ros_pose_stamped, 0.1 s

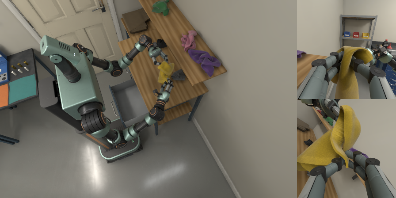R 552 -83 1202, 65 76 5, 48 -47 74, 0, tips 0 -7 146, 12 4 147, -12 5 147. L 564 11 1261, 18 -98 -3, -98 -18 0, 1, tips 0 12 146, 12 -8 148, -12 -5 148. Base. Camera 274 -607 2148, 11 43 -90, 93 -36 -6
right_pose: {position: {x: 0.5525, y: -0.0828, z: 1.2016}, orientation: {x: -0.456, y: -0.516, z: -0.725, w: 0.009}}
right_gripper: {position: 0.0000}
right_thumb: {thumb_x: 0.0000, thumb_y: -0.0073, thumb_z: 0.1460}
right_index: {index_x: 0.0115, index_y: 0.0044, index_z: 0.1472}
right_middle: {middle_x: -0.0115, middle_y: 0.0046, middle_z: 0.1468}
left_pose: {position: {x: 0.5643, y: 0.0107, z: 1.2607}, orientation: {x: 0.552, y: -0.461, z: 0.533, w: 0.447}}
left_gripper: {position: 0.0013}
left_thumb: {thumb_x: 0.0000, thumb_y: 0.0119, thumb_z: 0.1463}
left_index: {index_x: 0.0115, index_y: -0.0075, index_z: 0.1480}
left_middle: {middle_x: -0.0115, middle_y: -0.0054, middle_z: 0.1480}
base: {forward: 0.0000, left: 0.0000, turn_left: 0.000}

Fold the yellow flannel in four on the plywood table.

right_pose: {position: {x: 0.5506, y: -0.0928, z: 1.2174}, orientation: {x: -0.497, y: -0.531, z: -0.684, w: 0.052}}
right_thumb: {thumb_x: 0.0000, thumb_y: 0.0167, thumb_z: 0.1322}
right_index: {index_x: 0.0115, index_y: -0.0150, index_z: 0.1370}
right_middle: {middle_x: -0.0115, middle_y: -0.0131, middle_z: 0.1373}
left_pose: {position: {x: 0.5637, y: 0.0135, z: 1.2576}, orientation: {x: 0.551, y: -0.460, z: 0.533, w: 0.447}}
left_gripper: {position: 0.0000}
left_thumb: {thumb_x: 0.0000, thumb_y: -0.0137, thumb_z: 0.1321}
left_index: {index_x: 0.0115, index_y: 0.0130, index_z: 0.1371}
left_middle: {middle_x: -0.0115, middle_y: 0.0160, middle_z: 0.1364}
